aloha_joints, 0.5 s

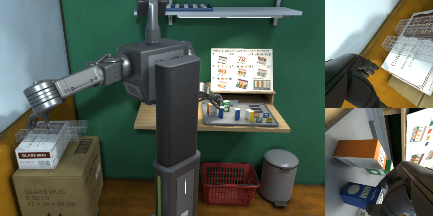R joints 55 -4 125 116 -2 -34 -106, 104 -578 71, -59 -32 -74, 48 -88 0, 15, tips 13 20 104, 13 57 105, 5 37 55, -8 33 49, -18 33 44. L joints 94 109 -121 134 32 -54 72, 342 430 181, 0 0 -100, -90 -43 0, 81, tips 13 10 103, 18 -89 104, 3 -90 105, -11 -90 102, -24 -88 86. Torso joints 840. Base. Camera -922 800 802, 69 -60 -40, -66 -75 0
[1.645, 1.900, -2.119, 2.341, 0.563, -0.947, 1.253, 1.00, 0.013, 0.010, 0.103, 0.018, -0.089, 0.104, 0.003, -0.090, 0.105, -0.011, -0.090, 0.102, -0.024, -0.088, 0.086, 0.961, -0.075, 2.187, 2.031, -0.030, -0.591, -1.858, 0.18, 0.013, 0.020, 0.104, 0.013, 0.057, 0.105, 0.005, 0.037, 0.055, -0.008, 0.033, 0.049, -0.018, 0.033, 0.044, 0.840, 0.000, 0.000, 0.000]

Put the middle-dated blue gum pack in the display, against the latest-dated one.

[1.645, 1.900, -2.118, 2.341, 0.564, -0.947, 1.252, 1.00, 0.013, 0.010, 0.103, 0.018, -0.089, 0.104, 0.003, -0.090, 0.105, -0.011, -0.090, 0.102, -0.024, -0.088, 0.086, 1.145, -0.012, 2.193, 2.166, -0.058, -0.669, -2.025, 0.00, 0.014, 0.032, 0.101, 0.014, 0.044, 0.101, 0.005, 0.037, 0.053, -0.008, 0.035, 0.048, -0.018, 0.034, 0.043, 0.840, 0.000, 0.000, 0.000]
